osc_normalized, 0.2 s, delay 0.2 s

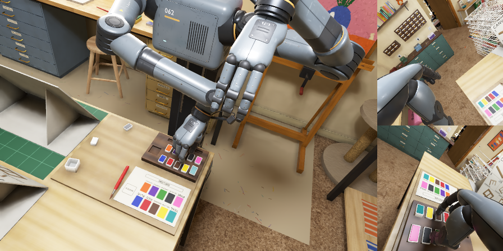R 414 181 61, 0 1 -100, 96 -29 0, 21, tips 17 20 123, 26 73 124, 6 44 73, -13 40 65. L 538 280 454, 0 0 -100, -100 0 0, 96, tips 17 13 122, 29 -106 123, 6 -107 125, -18 -107 121. Camera 949 338 742, -68 -21 -70, -42 90 14

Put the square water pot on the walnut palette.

[0.165, -0.258, 0.018, 0.004, 0.002, -0.253, 0.46, 0.000, 0.000, 0.000, 0.000, 0.000, 0.000, 0.000, 0.000, 0.000, 0.000, 0.000, 0.000, 0.000, 0.000, 0.000, 0.000, 0.000, 0.000, -1.00, 0.000, 0.000, 0.000, 0.000, 0.000, 0.000, 0.000, 0.000, 0.000, 0.000, 0.000, 0.000]
